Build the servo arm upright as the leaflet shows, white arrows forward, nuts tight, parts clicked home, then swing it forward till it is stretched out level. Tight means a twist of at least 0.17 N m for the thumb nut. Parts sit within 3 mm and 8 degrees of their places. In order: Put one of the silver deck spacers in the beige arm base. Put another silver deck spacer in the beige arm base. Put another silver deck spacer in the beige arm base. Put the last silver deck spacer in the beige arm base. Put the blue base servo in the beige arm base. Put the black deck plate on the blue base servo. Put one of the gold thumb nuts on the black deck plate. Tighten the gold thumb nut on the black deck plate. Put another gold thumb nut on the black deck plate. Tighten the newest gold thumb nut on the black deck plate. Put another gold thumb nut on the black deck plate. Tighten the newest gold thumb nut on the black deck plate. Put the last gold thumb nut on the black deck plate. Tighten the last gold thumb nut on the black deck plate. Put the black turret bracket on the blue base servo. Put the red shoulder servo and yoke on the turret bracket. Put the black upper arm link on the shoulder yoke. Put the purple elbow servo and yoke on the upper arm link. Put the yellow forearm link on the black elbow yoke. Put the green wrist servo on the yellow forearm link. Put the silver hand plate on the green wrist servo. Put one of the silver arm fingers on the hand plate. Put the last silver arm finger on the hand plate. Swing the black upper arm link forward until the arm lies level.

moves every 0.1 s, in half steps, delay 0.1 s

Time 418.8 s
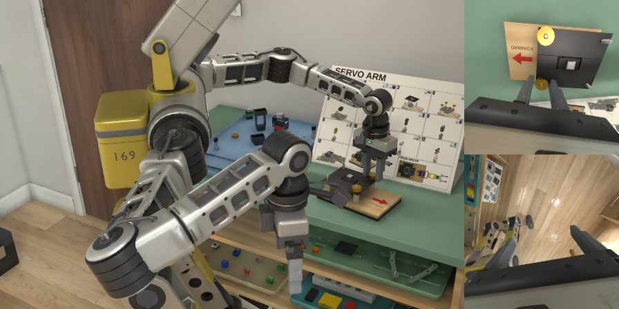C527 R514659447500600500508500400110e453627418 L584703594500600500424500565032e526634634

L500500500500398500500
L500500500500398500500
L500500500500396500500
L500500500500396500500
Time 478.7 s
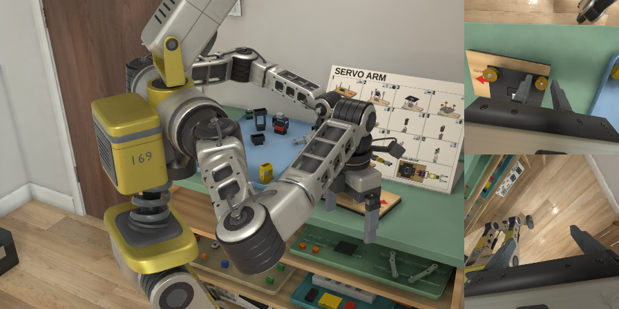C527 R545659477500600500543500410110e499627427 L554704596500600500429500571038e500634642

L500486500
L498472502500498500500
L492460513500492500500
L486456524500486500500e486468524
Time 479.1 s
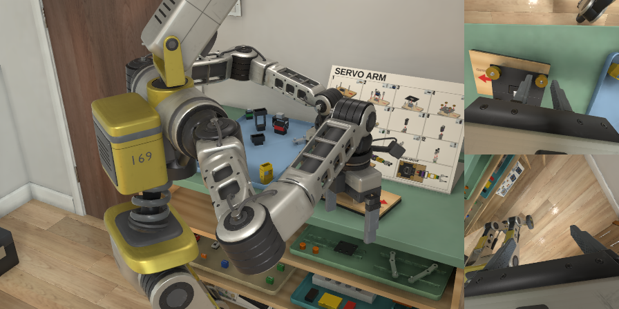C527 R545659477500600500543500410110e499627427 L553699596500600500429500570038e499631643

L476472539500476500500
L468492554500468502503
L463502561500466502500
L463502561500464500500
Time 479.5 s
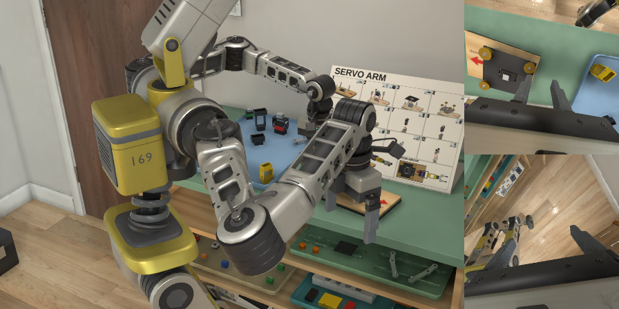C527 R545659477500600500543500410110e499627427 L548694606500600500416500555041e492628653

L463502561500462500500
L462504563500462500500
L462504563500464500500
L461504561500464502500
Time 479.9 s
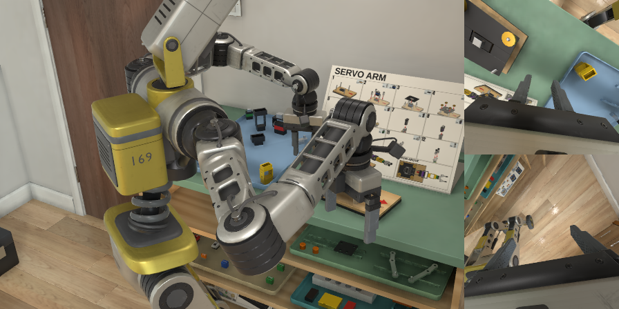C527 R545659477500600500543500410110e499627427 L539695620501600500404501528041e480628663

L461504561500464502500
L463502561500464500500
L463502561500464500500
L463502561500462500500
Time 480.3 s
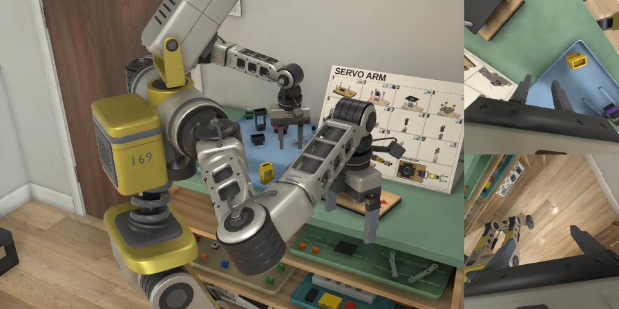C527 R545659477500600500543500410110e499627427 L530695633500600500400500501041e467628670

L462502563500462500500
L462500563500464502500
L463500561500464502500e447492514
L463500561502464500500
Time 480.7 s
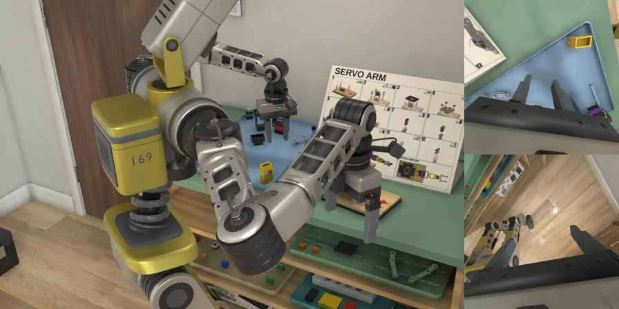C527 R545659477500600500543500410110e499627427 L523696646500600500403500475041e457628673

L463500561502464500500
L462500563500464500500
L462500563500464500500
L463500561500464500500
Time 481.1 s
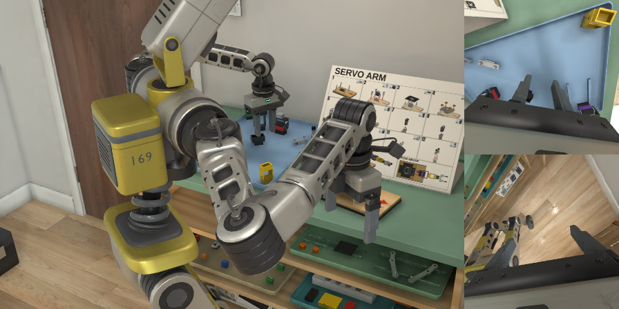C527 R545659477500600500543500410110e499627427 L513696661500600500416500446041e442627675

L463502561500462500500
L462506563500462500500
L463512561500464502500
L463518561502464502500
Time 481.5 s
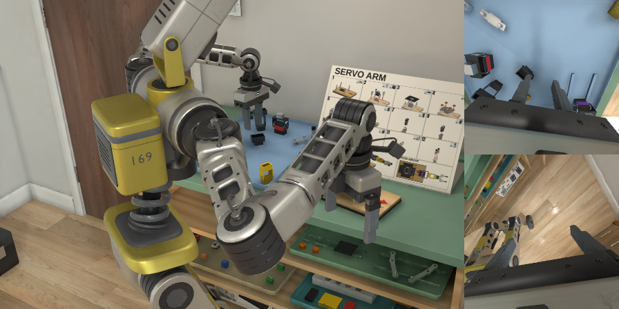C527 R545659477500600500543500410110e499627427 L505697675500600500435500424041e433628675

L462526563502464500500
L463530561500464500500
L465528555500466500500
L470526550500470500500
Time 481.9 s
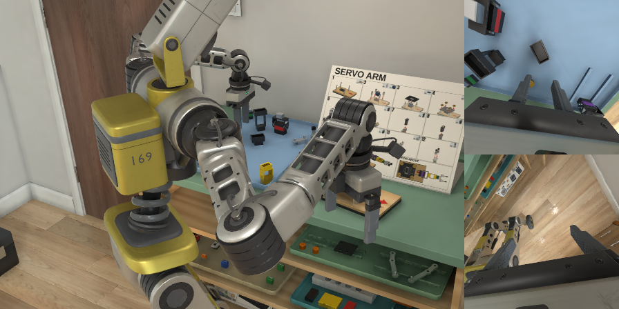C527 R545659477500600500543500410110e499627427 L496702688500600500458499409041e428629674

L479524535500480500500
L487522522502488500500
L492516511502494500500
L497512504
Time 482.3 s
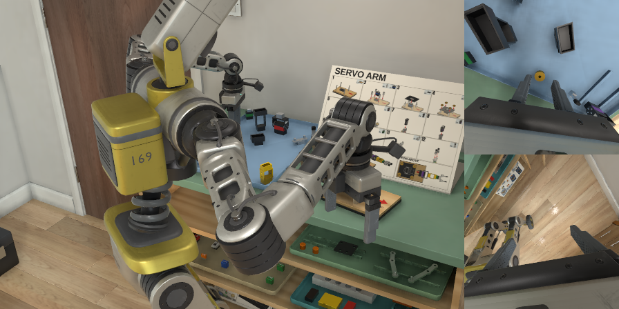C527 R545659477500600500543500410110e499627427 L492708695500600500471500404041e427630674

L500508500
L500506500
hold
hold
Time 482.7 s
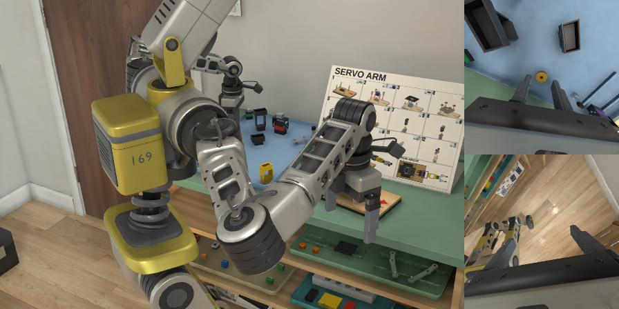C527 R545659477500600500543500410110e499627427 L492709696499600500471500404041e427630674

hold
L502506500500494498500
L502512500500492498500e504498501
L502522500500494500500e510498501
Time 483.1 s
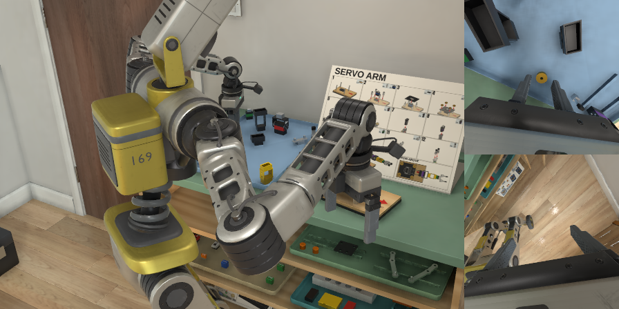C527 R545659477500600500543500410110e499627427 L492711696500600500475500403041e428630674

L502528500500494500500
L500524500
L498514500
L500508500
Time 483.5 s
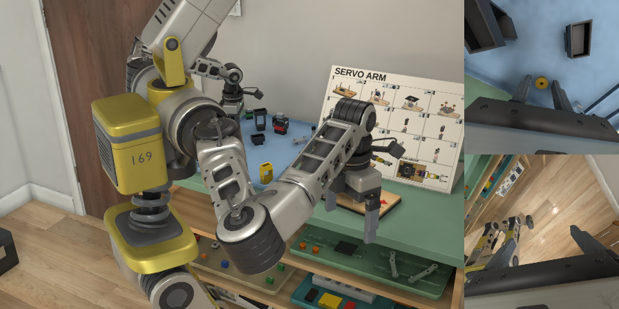C527 R545659477500600500543500410110e499627427 L492715696500600500477500403041e429631675

hold
hold
L500500498500500500471
hold
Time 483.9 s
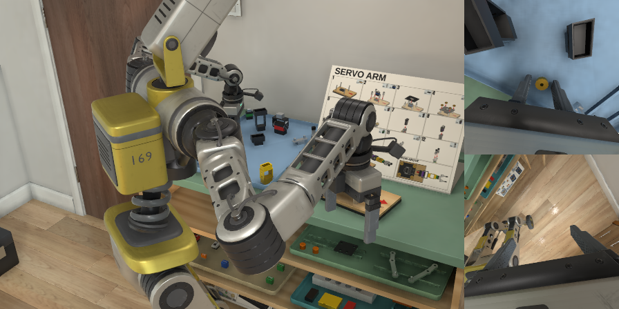C527 R545659477500600500543500410110e499627427 L492716696500600500477500403024e430631675

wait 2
L500498500
L500486500
L502472500
L507452493500494500500
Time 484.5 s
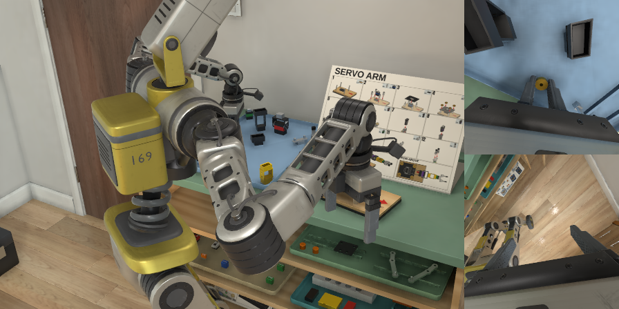C527 R545659477500600500543500410110e499627427 L492714695500600500477500403023e429631675

L515440482500486500500
L527448468500476500500
L537460457498470500500
L544468452498466500500
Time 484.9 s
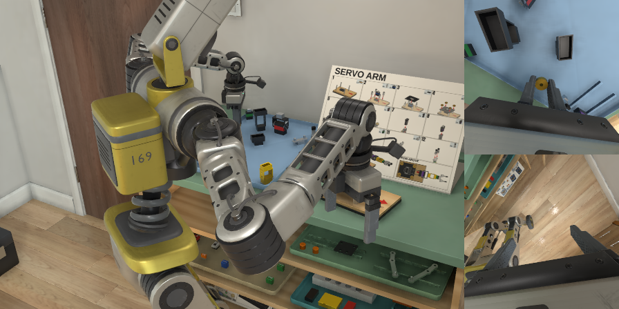C527 R545659477500600500543500410110e499627427 L497703690501600500491500400023e429628675

L544470450500464500500
L544472450500464500500
L544476450500464500500
L544484450500464500500e542490502
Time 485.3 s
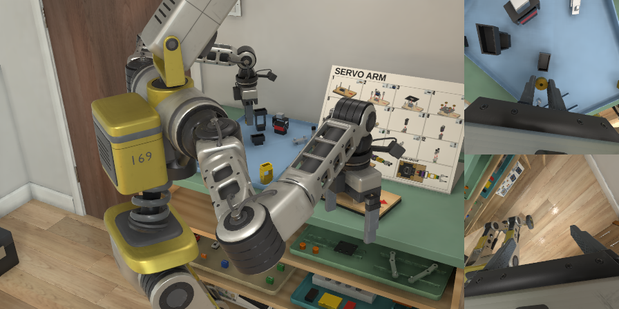C527 R545659477500600500543500410110e499627427 L505697681501600500515500401023e434628675

L544488450500464500500
L544492450498464500500
L542494450498464500500
L544496450500464500500
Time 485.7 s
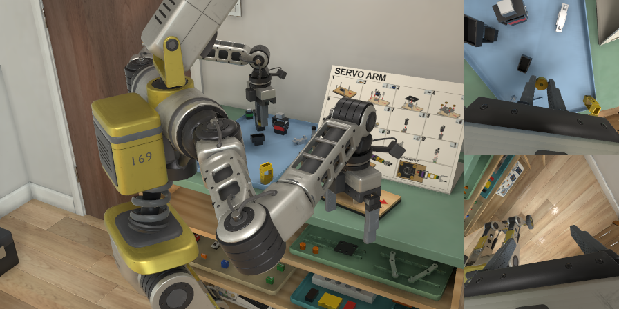C527 R545659477500600500543500410110e499627427 L516694668500600500544500410023e447627675

L544496450500464500500
L544496452500464500500
L544494452500464500500
L544494450500464500500
